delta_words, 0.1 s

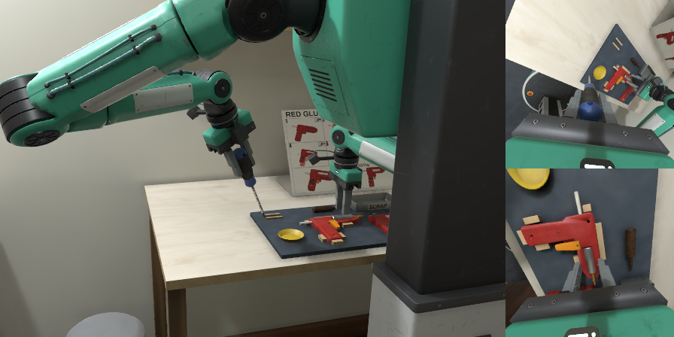R 260 502 1301, 0 100 0, -27 0 96, 32. L -17 325 1102, 33 91 25, 69 -42 59, 32. Base. Camera 562, 0 29 96, 100 -1 0

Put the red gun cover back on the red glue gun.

R right 4 up 1 tipaway 0 L right 0 close 32 B500500500
